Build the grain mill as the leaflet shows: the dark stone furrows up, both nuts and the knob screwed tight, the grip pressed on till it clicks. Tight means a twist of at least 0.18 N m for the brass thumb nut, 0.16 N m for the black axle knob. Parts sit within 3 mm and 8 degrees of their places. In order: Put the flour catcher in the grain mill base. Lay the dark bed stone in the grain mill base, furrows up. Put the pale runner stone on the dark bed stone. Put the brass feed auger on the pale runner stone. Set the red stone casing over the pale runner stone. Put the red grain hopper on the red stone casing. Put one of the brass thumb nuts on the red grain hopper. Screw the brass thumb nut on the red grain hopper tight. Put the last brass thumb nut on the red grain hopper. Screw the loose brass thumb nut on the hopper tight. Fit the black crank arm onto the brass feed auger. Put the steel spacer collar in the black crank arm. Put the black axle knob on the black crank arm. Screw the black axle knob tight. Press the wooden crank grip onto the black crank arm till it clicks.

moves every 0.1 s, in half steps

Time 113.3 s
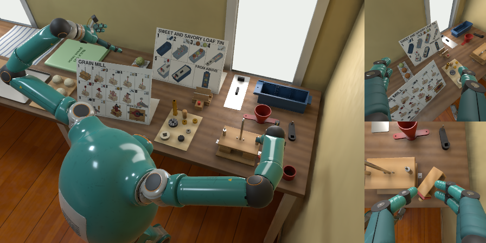C551 R582786451515588545594501467030t500477643i512525645m488525645e547714358 L416705534560561552554518418126t500575645i512426647m488426647e322713492

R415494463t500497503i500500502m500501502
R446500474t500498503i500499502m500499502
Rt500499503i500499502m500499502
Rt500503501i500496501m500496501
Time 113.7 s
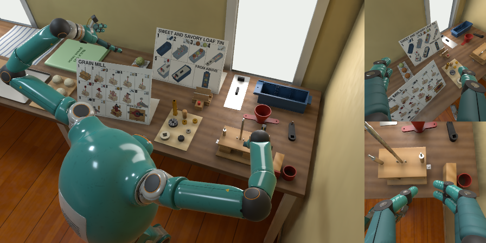C551 R570785445515588545594501466028t500478645i512523646m488523647e544715350 L416705534560561552554518418126t500575645i512426647m488426647e322713492

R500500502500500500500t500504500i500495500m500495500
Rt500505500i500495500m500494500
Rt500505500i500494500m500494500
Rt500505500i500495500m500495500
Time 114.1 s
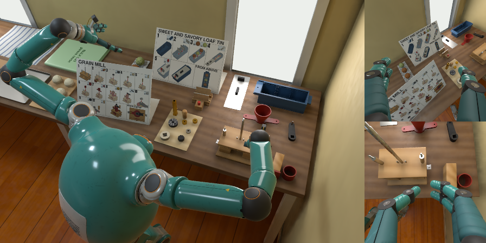C551 R570785446516588545594501466017t500483645i512517647m488517647e544715350 L416705534560561553554518418126t500575645i512426647m488426647e322713492

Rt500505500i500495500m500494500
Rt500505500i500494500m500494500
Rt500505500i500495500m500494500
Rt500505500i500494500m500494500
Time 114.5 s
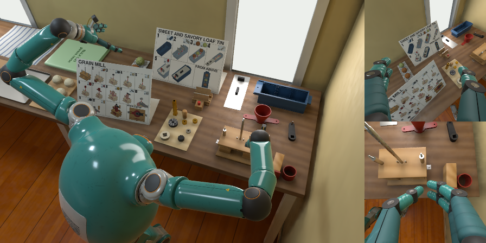C551 R570785446515588545594501466006t500488645i512511647m488511647e544715350 L416705534560561552554518418126t500575645i512426647m488426647e322713492

R502502500t500500501i500500499m500500499
R528514505503518508500t500488500i500511500m500512500
R565534515506542521500t500479500i500520500m500519500
R588546521507556527500t500477499i500522500m500525500
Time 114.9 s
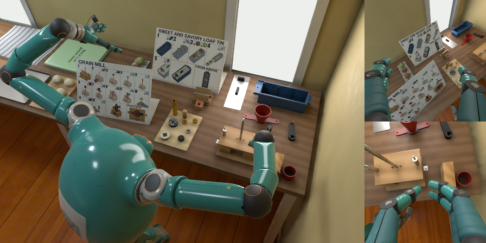C551 R577789447515588544588508453020t500480646i512518647m488517647e546715354 L416705534560561553554518418126t500575645i512426647m488426647e322713492

R592548524507560527500t500473500i500525500m500528500
R592546522509560527500t500481500i500520500
R590544521509560527500e521526569
R583544519507554525500
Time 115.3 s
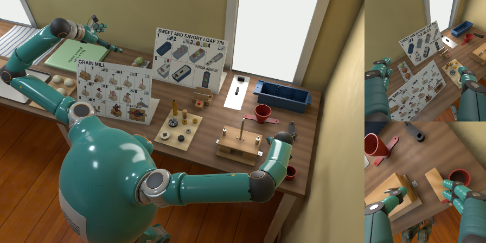C551 R597799452515589543555529421071t500455646i512543647m488543647e551720368 L416705534560561553554519418126t500575645i512426647m488426647e322713492

R573544518508548521500
R547540513505534513500
R515538508502514504500
R493530505
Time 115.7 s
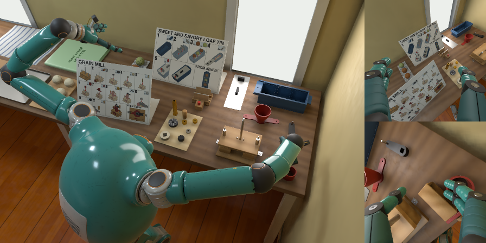C551 R607808455516589542530536412074t500454646i512545647m488545647e553727377 L416705534560561553554519418126t500575645i512426647m488426647e322713492

R488526503
R485516507
R483506508
R481496508
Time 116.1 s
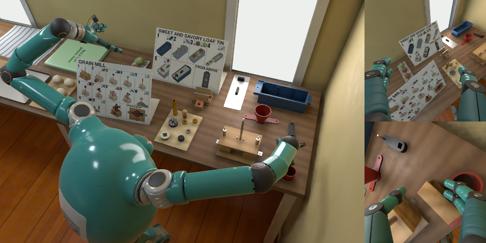C551 R604812456516589542531536412074t500454646i512545647m488545647e553728378 L416705534560561553554518418126t500575645i512426647m488426647e322713492

R481492506
R481492506
R483492508
R487494505
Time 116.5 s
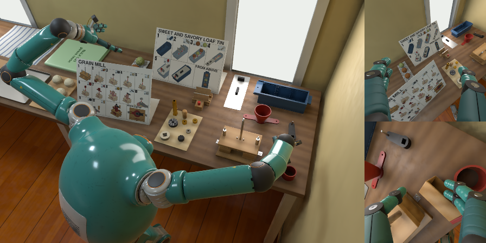C551 R600810458516589542531536412074t500454646i512545647m488545647e553725378 L416705534560561553554518418126t500575645i512426647m488426647e322713492

hold
hold
R492498503
R485496507
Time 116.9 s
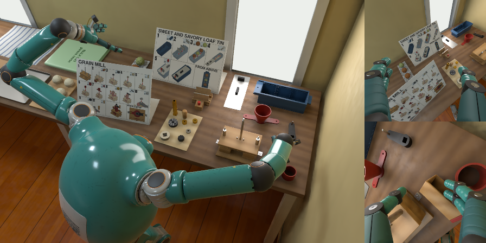C551 R599810458516589542531536412074t500454646i512545647m488545647e553725377 L416705534560561552554518418126t500575645i512426647m488426647e322713492

R483496508
R483498508
R483498506
R483496504498498498500
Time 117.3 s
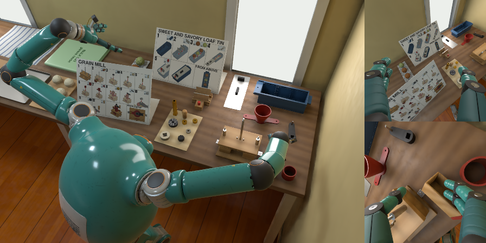C551 R595809460516589542531536412074t500454646i512545647m488545647e552723378 L416705534560561552554518418126t500575645i512426647m488426647e322713492

R487482489497482492500e493480485
R489464475494464483500
R489466469492454477500
R485480470491448475500
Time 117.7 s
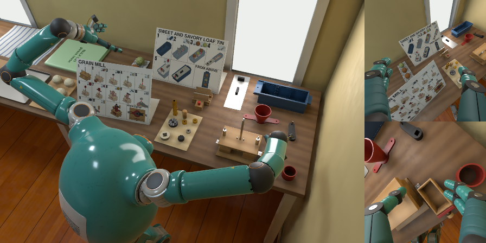C551 R592803455517589542554528420074t500454646i512545647m488545647e551719372 L416705534560561553554518418126t500575645i512426647m488426647e322713492

R479498468491446473500
R472514463491446473500
R470534459491446473500
R474544463491448475500
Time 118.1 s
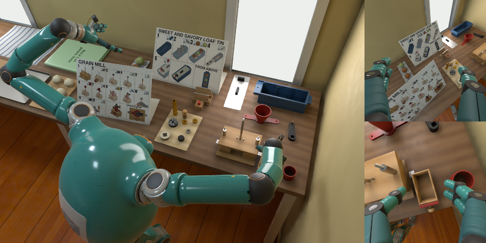C551 R587806448519588543585508448074t500454646i512545647m488545647e550719362 L416705534560561552554518418126t500575645i512426647m488426647e322713492

R484532478493468485500
Re501510492
hold
R500500500500500500500
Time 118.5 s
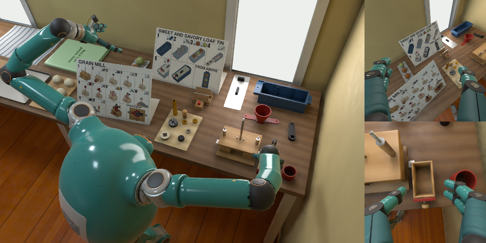C551 R585810445518588543592500460074t500454646i512545647m488545647e550721360 L416705534560561553554518418126t500575645i512426647m488426647e322713492

hold
R500504500
R498524502500498500500
R494546501500496500500
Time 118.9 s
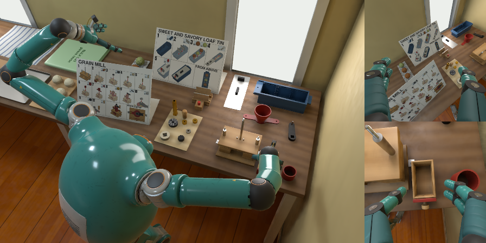C551 R584814445518588543592500461074t500454646i512545647m488545647e550722361 L416705534560561553554518418126t500575645i512426647m488426647e322713492

R492552501
R494544499500498500500
R498538500
R500532500t500504500i500496500m500496500
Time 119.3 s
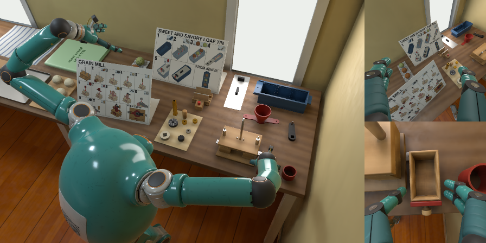C551 R583823445517588543593500463074t500454646i512545647m488545647e552726364 L416705534560561552554518418126t500575645i512426647m488426647e322713492

R500520500t500505500i500495500m500495500
R500510500
Rt500505500i500495500m500495500
Rt500505500i500495500m500495500
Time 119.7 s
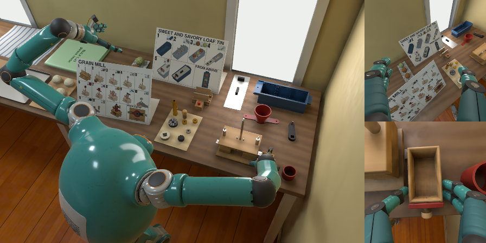C551 R583825445517588543593500463062t500460646i512539647m488539647e552727365 L416705534560561552554518418126t500575645i512426647m488426647e322713492

Rt500505500i500495500m500495500
Rt500505500i500495500m500495500
Rt500505500i500495500m500495500
Rt500503499i500498499m500498499
Rt500510498i500493499m500493499
R500498500t500518496i500487498m500487498
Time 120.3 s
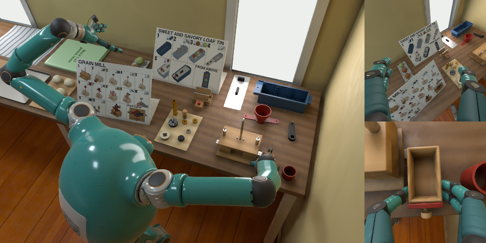C551 R583825445517588543593500463054t500464646i512535647m488535647e552727365 L416705534560561552554518418126t500575645i512426647m488426647e322713492

R500486500t500520495i500485497m500485497
R500472500t500520495i500484497m500484497
R500456502
R500450502
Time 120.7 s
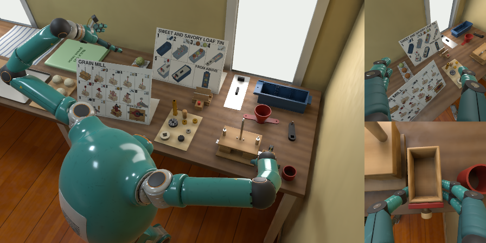C551 R583819445518588543593500463052t500465645i512535647m488535647e551725363 L416705534560561552554518418126t500575645i512426647m488426647e322713492

R500466500e493482489
R500488500
hold
R500500500
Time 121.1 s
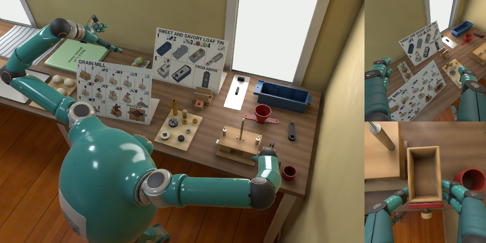C551 R583815445517588543593500463052t500465645i512535647m488535647e550723362 L416705534560561553554518418126t500575645i512426647m488426647e322713492

R497500494
R485502468498498502500
R472504443496498502500
R460506440494498501500
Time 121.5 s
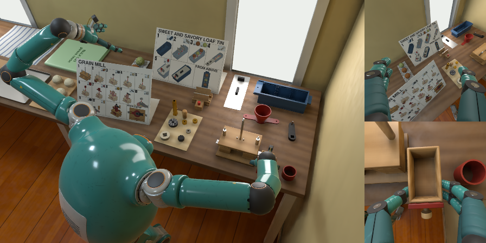C551 R581815441517589542593500463052t500465645i512535647m488535647e549723356 L416705535560561552554518418126t500575645i512426647m488426647e322713492

R453508453
R444508480498500502500
R435506503498500502500
R429506521
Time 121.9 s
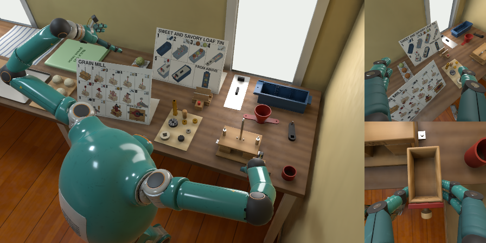C551 R568817433516590540593500464052t500465645i512535647m488535647e547723350 L416705534560561552554518418126t500575645i512426647m488426647e322713492

R427508529
R424508530
R427508529
R436510532
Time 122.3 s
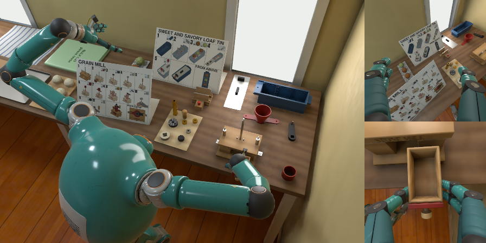C551 R552819440516590540593500464052t500465645i512535647m488535647e549724356 L416705534560561553554518418126t500575645i512426647m488426647e322713492

R449510531
R470506519
hold
hold
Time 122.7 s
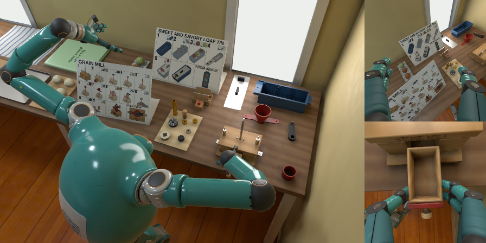C551 R545820444515591540593500464052t500465645i512535647m488535647e551725362 L416705535560561552554518418126t500575645i512426647m488426647e322713492

hold
R503504506
R507506515
R508504519
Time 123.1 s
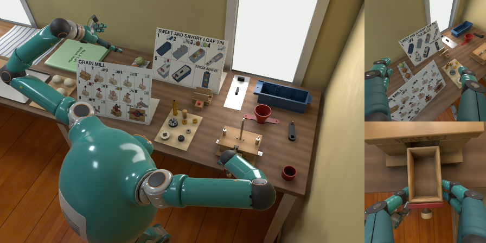C551 R546821445515591540593500464052t500465645i512535647m488535647e551726363 L416705534560561552554518418126t500575645i512426647m488426647e322713492

R508502521
R509500527
R513500533
R514500538
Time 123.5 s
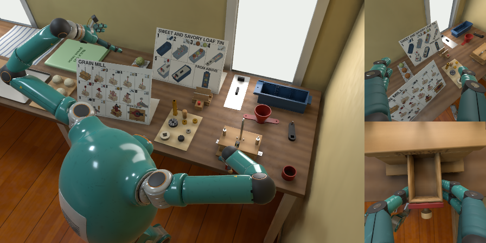C551 R548821451515591540593500464052t500465645i512535647m488535647e552726368 L416705534560561553554519418126t500575645i512426647m488426647e322713492

R514500540
R513502533
R511504525
R505504515
